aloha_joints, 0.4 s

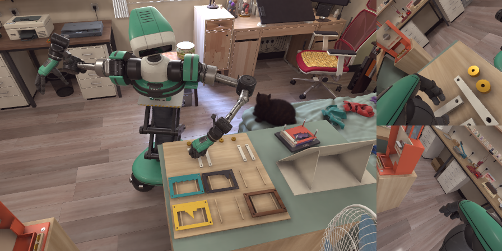R joints 132 102 -71 128 -100 115 -126, 327 -449 309, 0 0 -100, 76 -65 0, 96, tips 15 -12 123, 21 106 124, 4 106 125, -13 107 122, -28 104 102. L joints 66 80 -61 108 113 -63 -56, 454 275 32, 0 0 -100, -26 97 0, 24, tips 15 -27 125, 24 -67 125, 7 -66 125, -10 -40 66, -21 -39 60. Torso joints 191. Base. Camera 1248 294 925, -75 -7 -66, -9 100 0
[1.151, 1.389, -1.065, 1.888, 1.966, -1.101, -0.978, 0.25, 0.015, -0.027, 0.125, 0.024, -0.067, 0.125, 0.007, -0.066, 0.125, -0.010, -0.040, 0.066, -0.021, -0.039, 0.060, 2.310, 1.773, -1.247, 2.226, -1.747, 2.013, -2.199, 1.00, 0.015, -0.012, 0.123, 0.021, 0.106, 0.124, 0.004, 0.106, 0.125, -0.013, 0.107, 0.122, -0.028, 0.104, 0.102, 0.191, 0.000, 0.000, 0.000]

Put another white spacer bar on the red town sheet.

[1.135, 1.383, -1.073, 1.881, 1.959, -1.082, -0.990, 0.26, 0.015, -0.027, 0.125, 0.024, -0.067, 0.126, 0.007, -0.068, 0.125, -0.010, -0.040, 0.066, -0.021, -0.039, 0.060, 2.310, 1.772, -1.247, 2.225, -1.747, 2.013, -2.199, 1.00, 0.015, -0.012, 0.123, 0.021, 0.106, 0.124, 0.004, 0.106, 0.125, -0.013, 0.107, 0.122, -0.028, 0.104, 0.102, 0.191, 0.000, 0.000, 0.000]
